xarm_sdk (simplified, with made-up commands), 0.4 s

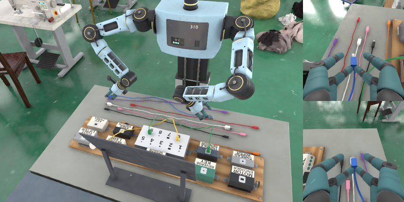R 217 -436 101, -5 -68 -73, -100 4 3, 43, tips 18 -29 130, 19 30 131, -19 12 131, -19 -6 128. L 216 151 96, -23 63 -74, 96 28 -5, 44, tips 19 30 131, 19 -30 131, -19 -8 129, -19 10 130. Base. Camera 1119 225 1085, -65 -29 -70, -33 94 -7
right.set_servo_cartesian([217.3, -436.0, 101.2, 177.7, -43.2, -90.6])
right.set_gripper_position(328)
right.move_thumb(18.4, -29.5, 130.4)
right.move_index(18.6, 29.9, 131.1)
right.move_middle(-18.6, 11.7, 131.2)
right.move_ring(-18.6, -6.0, 128.4)
left.set_servo_cartesian([216.1, 151.2, 95.7, -175.9, -42.1, 103.8])
left.set_gripper_position(336)
left.move_thumb(18.6, 30.2, 131.4)
left.move_index(18.6, -30.2, 131.2)
left.move_middle(-18.6, -8.5, 128.9)
left.move_ring(-18.6, 9.9, 130.0)
base.move(0.0, 0.0, 0.0)

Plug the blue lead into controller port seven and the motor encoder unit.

right.set_servo_cartesian([265.6, -338.9, 133.0, 176.8, -26.3, -90.9])
right.set_gripper_position(329)
right.move_thumb(18.5, -30.1, 130.7)
right.move_index(18.6, 30.0, 131.4)
right.move_middle(-18.6, -4.1, 124.2)
right.move_ring(-18.6, 8.9, 119.5)
left.set_servo_cartesian([285.1, 202.9, 123.7, -175.1, -26.6, 100.2])
left.set_gripper_position(334)
left.move_index(18.6, -30.1, 131.5)
left.move_middle(-19.6, 0.9, 124.4)
left.move_ring(-19.6, 1.3, 126.6)
base.move(0.0, -0.1, 0.0)
